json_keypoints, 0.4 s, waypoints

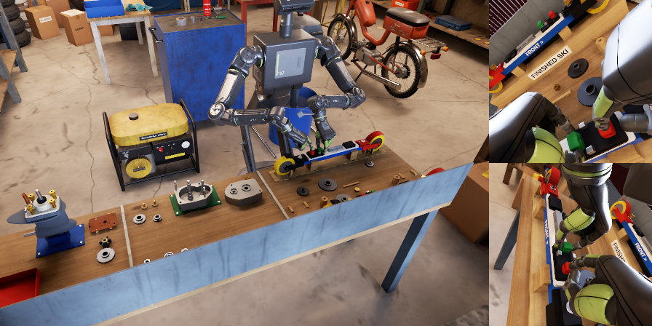R 451 -104 110, 2 5 -100, 48 88 6, 0, tips 32 78 95, 29 111 121, 5 40 64, -10 38 59, -22 37 55. L 470 11 105, 1 0 -100, -99 -14 -1, 13, tips 15 -29 124, 14 -68 126, 7 -45 62, -10 -42 56, -22 -41 51. Base. Camera 1565 -800 1089, -72 28 -64, 35 94 1
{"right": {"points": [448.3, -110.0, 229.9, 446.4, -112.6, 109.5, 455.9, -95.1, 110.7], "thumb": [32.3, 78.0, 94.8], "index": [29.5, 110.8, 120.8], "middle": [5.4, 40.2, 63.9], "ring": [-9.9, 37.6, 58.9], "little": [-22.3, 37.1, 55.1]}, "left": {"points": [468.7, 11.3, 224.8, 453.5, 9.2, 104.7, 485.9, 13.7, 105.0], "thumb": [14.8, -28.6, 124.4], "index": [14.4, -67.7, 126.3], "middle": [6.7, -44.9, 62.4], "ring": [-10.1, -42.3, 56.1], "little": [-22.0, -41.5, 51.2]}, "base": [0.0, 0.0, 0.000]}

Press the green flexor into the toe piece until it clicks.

{"right": {"points": [449.4, -104.4, 215.2, 444.6, -113.3, 95.2, 454.1, -95.8, 95.2], "thumb": [33.0, 77.9, 94.0], "index": [26.4, 108.8, 121.8], "middle": [5.4, 40.2, 63.8], "ring": [-9.8, 37.7, 59.0], "little": [-22.5, 37.1, 55.6]}, "left": {"points": [469.2, 10.4, 224.5, 459.3, 9.4, 104.5, 479.1, 12.1, 104.5], "thumb": [22.5, -76.7, 96.5], "index": [25.4, -18.3, 95.5], "middle": [6.7, -44.9, 63.4], "ring": [-10.2, -42.6, 56.0], "little": [-21.1, -40.6, 51.7]}, "base": [0.1, 0.0, 0.000]}
